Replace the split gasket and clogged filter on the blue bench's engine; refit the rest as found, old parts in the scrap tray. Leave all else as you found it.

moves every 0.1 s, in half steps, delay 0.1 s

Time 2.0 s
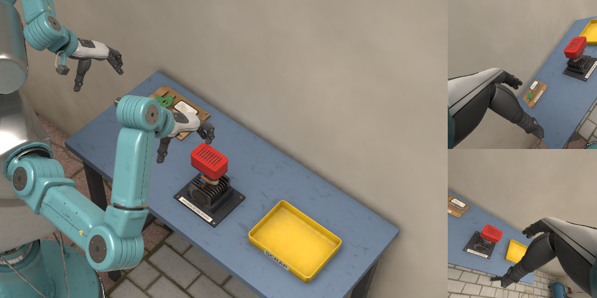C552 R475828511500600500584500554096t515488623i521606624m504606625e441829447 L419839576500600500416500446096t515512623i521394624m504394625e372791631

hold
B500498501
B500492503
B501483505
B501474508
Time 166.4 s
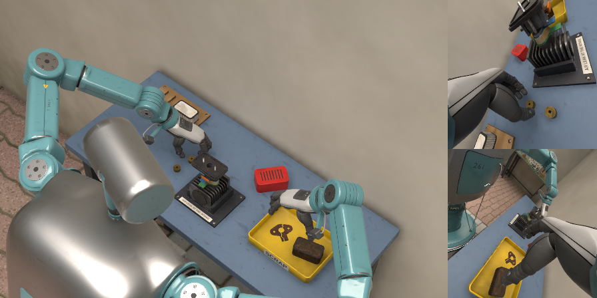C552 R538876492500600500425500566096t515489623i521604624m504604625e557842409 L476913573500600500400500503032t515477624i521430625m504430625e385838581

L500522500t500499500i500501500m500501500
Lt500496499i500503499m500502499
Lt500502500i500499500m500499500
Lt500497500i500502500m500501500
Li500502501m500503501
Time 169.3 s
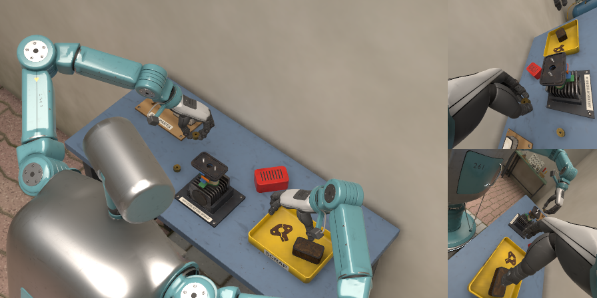C552 R538876492500600500425500566096t515489623i521604624m504604625e557842409 L481877562499600500402499482013t516468624i521440626m504438625e387819575

L519462460500418500500e563440472
L520472462499404498500m501504498e586442463
L524476460499390498500e613432443
L522482458500382500500e628432421
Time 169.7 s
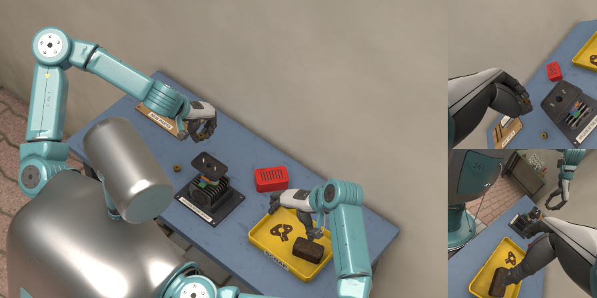C552 R538876492500600500425500566096t515489623i521604624m504604625e557841409 L485870554499600500436499423013t515468625i522441625m504439625e405805566

L521488459500378500500e629454415
L519496463502378499500e624492430
L518500466502378499500
L516506467500380500500
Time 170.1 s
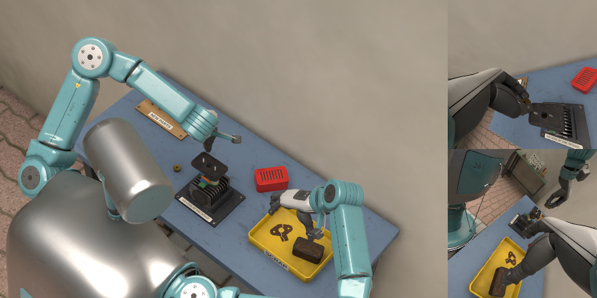C552 R538876492500600500425500566096t515489623i521604624m504604625e557841409 L489869546500600500519500402013t515468625i522441625m504439625e431801550

L517512464500380500500e594558468
L514520471500398500500e575578497
L509528484501426502500e549566505
L504522492500458500500e526536502
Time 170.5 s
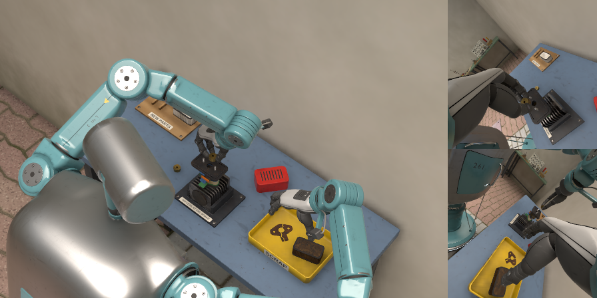C552 R538876492500600500425500566096t515489623i521604624m504604625e557841409 L492873540500600500580500440013t515468625i522441625m504439625e446813547

L502510496500484500500e509512499
Le500502500
Lt502491497m500503499
hold
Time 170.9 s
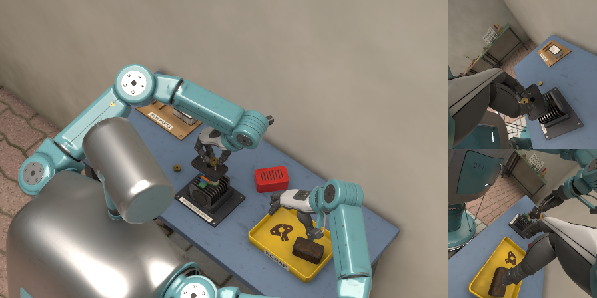C552 R538876492500600500425500566096t515489623i521604624m504604625e557842409 L492874539500600500584500446013t515468625i522441625m504439625e448815546

hold
L500508500
L503518501
L503522501
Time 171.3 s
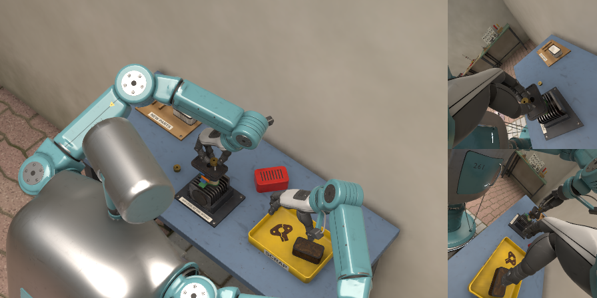C552 R538876492500600501425499566096t515489623i521604624m504604625e557842409 L492875539500600500584500446013t516468624i522441625m504439625e448815547

L502518499e504500495
L500516500e502498496
L500516500e502498496
L500512500500498500500
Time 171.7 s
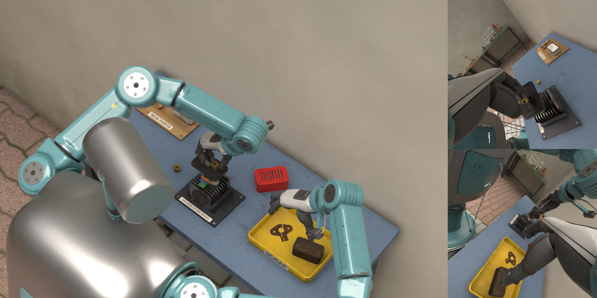C552 R538876492500600501425499566096t515489623i521604624m504604625e557841409 L493879539500600500584500446013t516468624i522441625m504439625e449816546

hold
hold
hold
L500502500500516500500t500489497i499507498m500503499e496504508
L499502498500538500500t500482494i499511496m500505498e490512521
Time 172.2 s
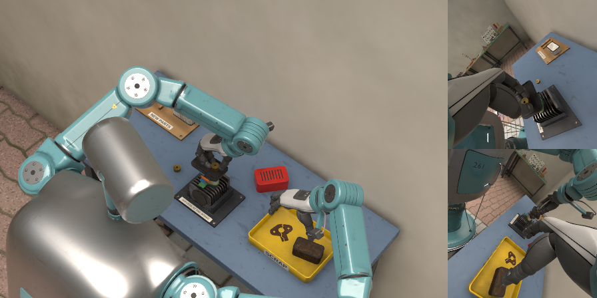C552 R538876492500600500425499566096t515489623i521604624m504604625e557841409 L493880539500600500584500445013t517468624i522441625m504439625e449816546

L499502498500572500500t500480493i499513495m500506497e482514534
L501500497499602498500t500479493i499513495e464472522
L501500497500616500500e447450519
L498500497500620500500m501506498
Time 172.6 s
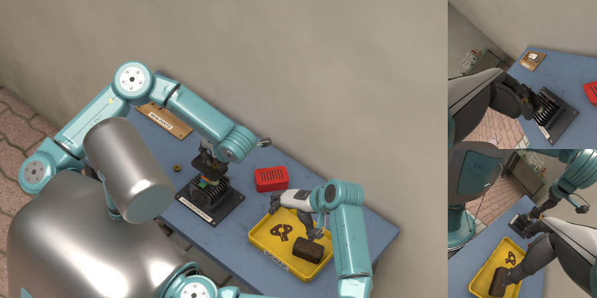C552 R538876492500600501425499566096t515489623i521604624m504604625e557841409 L493880539500600500550499413012t517467624i522441625m504440624e445815550

L498502497500622500500
L496502498500622500500
L496502498500622500500
L496502498500620500500
